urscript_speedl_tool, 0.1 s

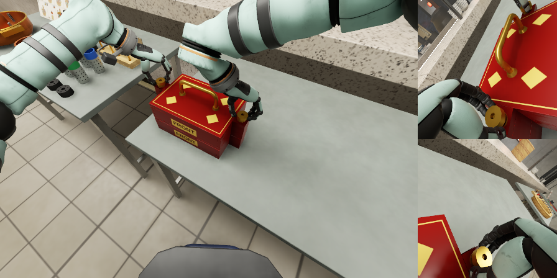R 85 335 302, 0 100 0, 99 0 -14, 28, tips 13 20 104, 21 60 106, 5 61 105. L -160 334 450, 0 100 -1, -93 -1 -37, 27, tips 14 -21 104, 21 -62 106, 5 -59 105. Base. Camera 473, -1 83 56, 100 1 0

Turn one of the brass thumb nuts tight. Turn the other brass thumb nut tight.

speedl(in_tool([-0.008, 0.000, 0.008, -0.01, -0.01, -2.13]), a=5) # right
rq_move(151) # right
set_thumb([0.000, 0.000, 0.000]) # right
set_index([0.000, 0.000, 0.000]) # right
set_middle([0.000, 0.000, 0.000]) # right
speedl(in_tool([0.008, 0.008, 0.005, -0.04, -0.03, -2.18]), a=5) # left
rq_move(153) # left
set_thumb([0.000, 0.000, 0.000]) # left
set_index([0.000, 0.000, 0.000]) # left
set_middle([0.000, 0.000, 0.000]) # left
set_base([0.000, 0.000, 0.00])
